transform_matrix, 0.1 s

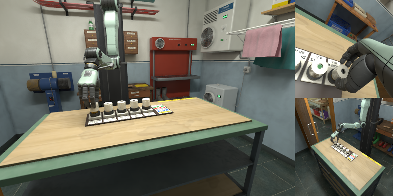R 534 -162 97, 0 0 -100, 95 -31 0, 46, tips 20 23 148, 31 88 150, 8 89 150, -14 49 80. Base. Camera 1236 -121 300, -91 31 -27, 32 95 -2
matrix: 0.312 0.950 -0.002 0.534 0.950 -0.312 -0.001 -0.162 -0.001 -0.002 -1.000 0.097; gripper: 0.046; thumb: 0.020 0.023 0.148; index: 0.031 0.088 0.150; middle: 0.008 0.089 0.150; ring: -0.014 0.049 0.080
base: 0.000 0.000 0.000

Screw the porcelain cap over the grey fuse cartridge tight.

matrix: 0.068 0.998 -0.002 0.535 0.998 -0.068 -0.001 -0.163 -0.002 -0.002 -1.000 0.097
